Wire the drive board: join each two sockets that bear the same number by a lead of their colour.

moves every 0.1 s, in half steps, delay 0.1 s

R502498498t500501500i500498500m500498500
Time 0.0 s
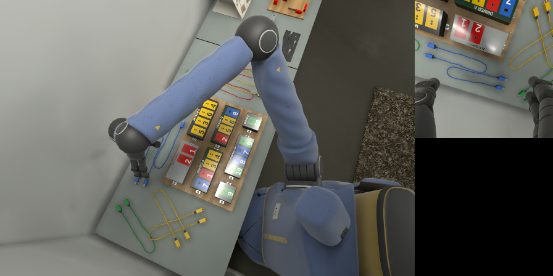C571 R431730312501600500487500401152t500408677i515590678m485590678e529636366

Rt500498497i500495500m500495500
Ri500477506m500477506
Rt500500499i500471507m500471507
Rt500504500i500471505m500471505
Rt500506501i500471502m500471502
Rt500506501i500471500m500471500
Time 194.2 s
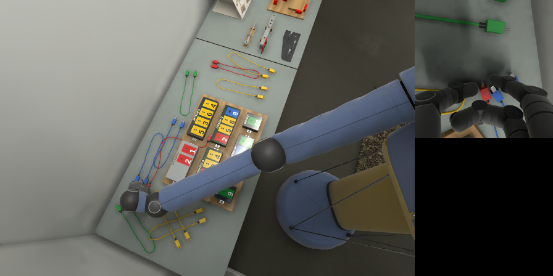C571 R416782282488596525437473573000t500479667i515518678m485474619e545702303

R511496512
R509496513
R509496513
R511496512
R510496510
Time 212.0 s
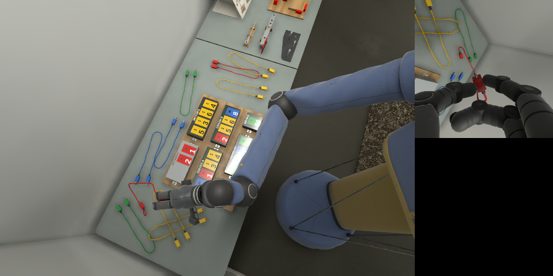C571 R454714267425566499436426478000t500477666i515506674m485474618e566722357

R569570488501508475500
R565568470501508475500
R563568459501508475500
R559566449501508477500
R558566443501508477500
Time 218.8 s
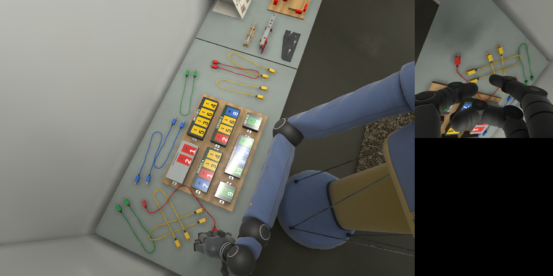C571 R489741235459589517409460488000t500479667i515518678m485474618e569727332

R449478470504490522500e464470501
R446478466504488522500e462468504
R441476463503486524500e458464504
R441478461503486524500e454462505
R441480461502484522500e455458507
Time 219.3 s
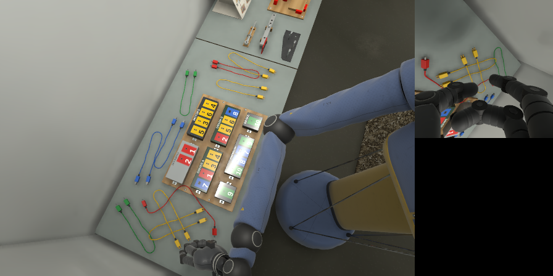C571 R474736226441579516420445478000t500479667i515518678m485474618e558719332

R441480459502482520500e453454508
R443482459502480520500e453448510
R445486460502478518500e453446510
R446490464501478516500e453444510
R449496470500478512500e455444511
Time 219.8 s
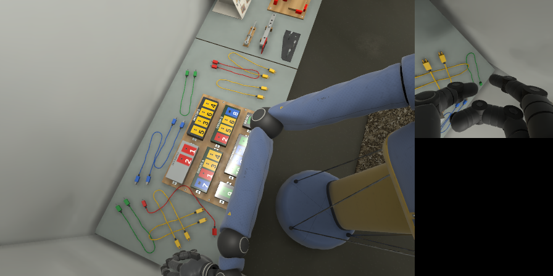C571 R458732216425566507436432465000t500479667i515518678m485474618e544705334

R449500478502478508500e455440511
R450504486503480504500e457436509
R454508495504482501500e457434509
R454510505505482497500e457432511
R457512519507484493500e462432512
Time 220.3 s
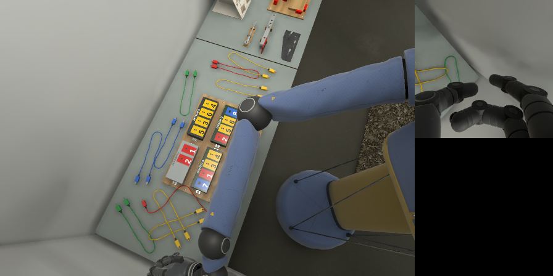C571 R444733210420560496448429453000t500479667i515518678m485474618e532687336

R457512529506488491500e464430513
R459512541506492489500e467430509
R461510551508496488500e469432508
R465508558509498486500e473434506
R465504566509502486500e475434505
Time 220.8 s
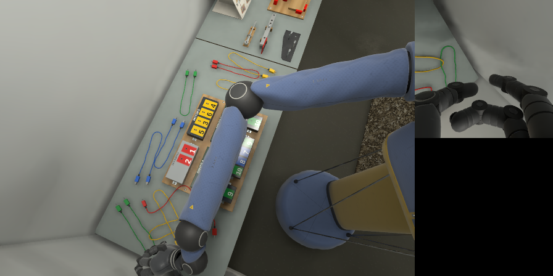C571 R433737219425566493448435444000t500479667i515518678m485474618e522669339

R468500572509504484500e476434505
R472498575509506484500e478436504
R473492577509508486500e482442502
R478488574509510486500e484444499
R482486573509512486500e485448499
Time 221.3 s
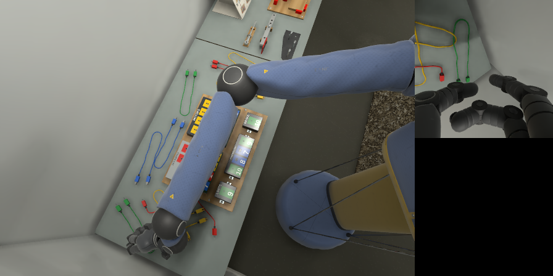C571 R424739238433575501439446441000t500479667i515518678m485474618e517652343

R485484568508512488500e489458498
R487484564508512490500e491464498
R491484555506510491500e493468493
R493484544505510493500e493470497
R495488536505508495500e495480495
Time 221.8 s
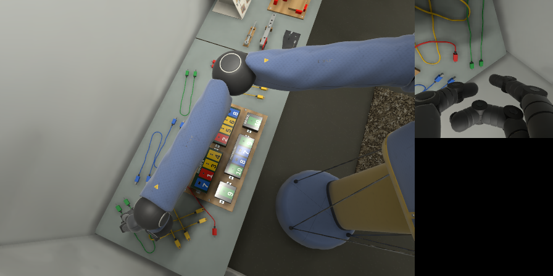C571 R419736256441580511429456444000t500479667i515518678m485474618e514641344

R499488525504506497500e497488495
R501492514504504497500e498496492
R502494508e498496492
hold
hold
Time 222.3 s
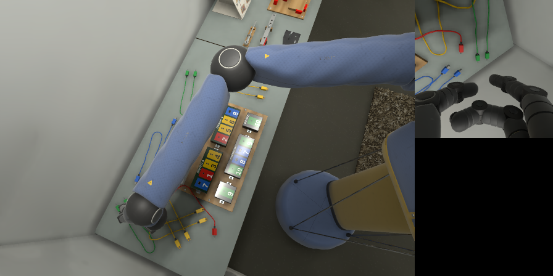C571 R418734263444581516426460447000t500479667i515518678m485474618e513637345

R504500497
R504522497
R504546497
R504556497
R502548498
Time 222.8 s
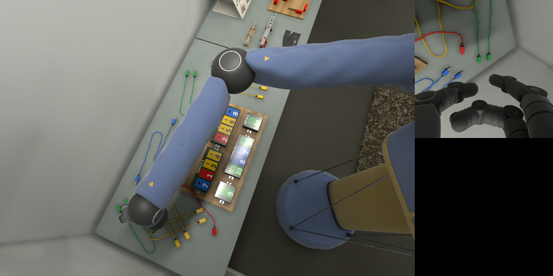C571 R418739263444582517425460447000t500479667i515518678m485474618e514639344

R502538500
R504528499498500500500
R506514499
hold
hold
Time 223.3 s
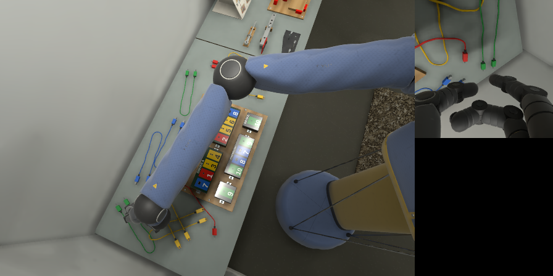C571 R418749263445582516425460447000t500479667i515518678m485474618e515645343

R502496498
hold
hold
R502530502e502512489
R501564504
R501586504502498502500
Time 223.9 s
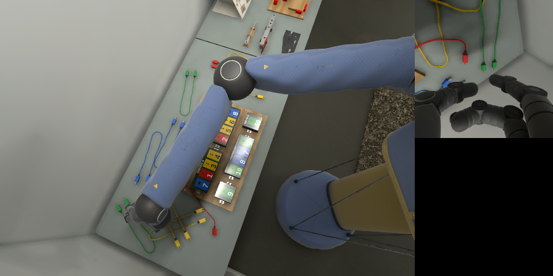C571 R418753263445582516425460447000t500479667i515518678m485474618e515646343

R501586504502496502500
R502576502e509538484
R504560501e507530484
R504542497e507524484
R504532499e505518485
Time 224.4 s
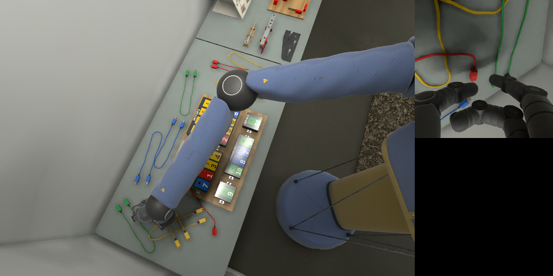C571 R418773264444581516426460445000t500479667i515518678m485474618e517655339

R504516499e504512491
hold
hold
hold
R502506500498498500500
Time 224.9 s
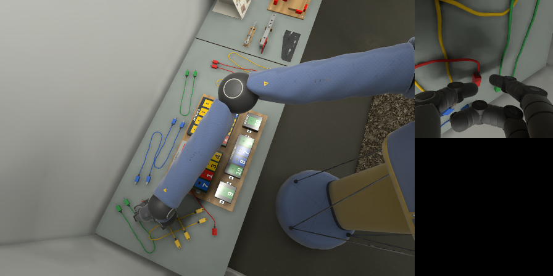C571 R418776264444581516427460445000t500479667i515518678m485474618e518657338

R500514502498496500500
R499518506
R499514506
R498510502
R498508498
